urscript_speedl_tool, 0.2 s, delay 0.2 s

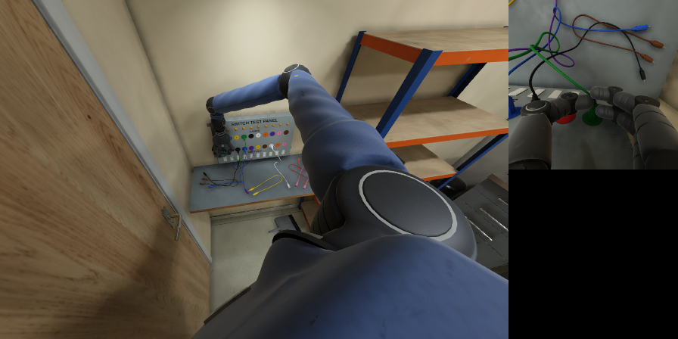R -203 760 859, -1 100 7, -98 0 -18, 0, tips 0 -11 159, 15 5 161, -15 14 160. Base. Head -44 46. Camera 913, 0 72 69, 100 0 0

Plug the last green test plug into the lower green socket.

speedl(in_tool([0.027, -0.001, 0.006, 0.00, 0.00, 0.00]), a=5)
rq_move(222)
set_thumb([0.000, -0.073, 0.022])
set_index([0.000, 0.079, 0.012])
set_middle([0.000, 0.051, 0.013])
set_base([0.002, -0.001, 0.00])
set_head([0.00, 0.00])
